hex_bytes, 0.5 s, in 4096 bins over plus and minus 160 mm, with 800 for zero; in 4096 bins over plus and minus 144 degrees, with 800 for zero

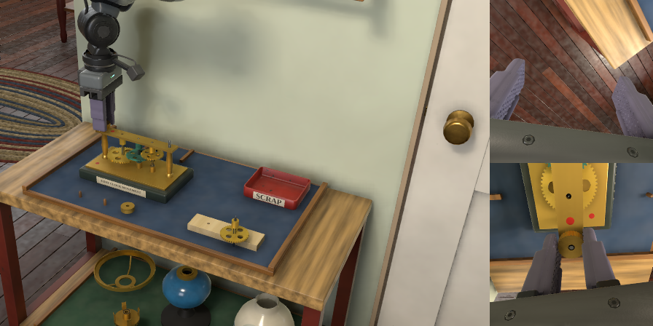R -262 595 1186, 0 100 0, -28 0 -96, 26. L -515 506 1272, 14 99 -7, 30 -11 -95, 94. Base. Camera 723, 3 50 87, 100 -6 0

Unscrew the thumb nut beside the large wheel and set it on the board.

8007FC7FE80280346AFF8800800800800800800000800800800
